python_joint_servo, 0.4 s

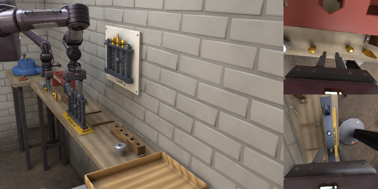R joints 97 18 -115 109 -65 -1 80, 382 -36 993, -1 1 -100, -99 -16 1, 45. L joints 87 93 -130 100 -48 -7 -75, 282 501 879, -1 0 -100, 18 -98 0, 29. Torso joints 868. Base. Camera 159 -1477 1458, 37 88 -31, 93 -38 3
right.servo_j([1.690, 0.314, -2.014, 1.902, -1.142, -0.016, 1.393])
right.gripper.move(0.045)
left.servo_j([1.522, 1.622, -2.261, 1.744, -0.843, -0.115, -1.309])
left.gripper.move(0.029)
torso.move(0.868)
base.move(0.000, 0.000, 0.000)

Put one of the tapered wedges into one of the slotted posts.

right.servo_j([1.720, 0.343, -1.998, 1.924, -1.160, 0.009, 1.387])
left.servo_j([1.419, 1.721, -2.223, 1.824, -0.647, -0.184, -1.382])
torso.move(0.871)
